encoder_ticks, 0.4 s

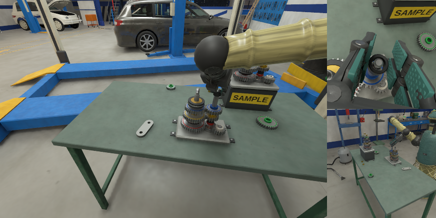R joints 157 52 46 134 -98 -94 -68, 589 -326 230, 52 -52 -67, -71 -71 0, 28. Torso joints 398. Base. Head -11 35. Camera 136 -18 483, 80 -16 -58, -20 -98 0
3833,2634,2574,3578,932,974,1270,28,398,0,0,2048,1919,2449

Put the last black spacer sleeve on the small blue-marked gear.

3798,2636,2551,3608,887,990,1317,19,399,0,0,2048,1919,2449
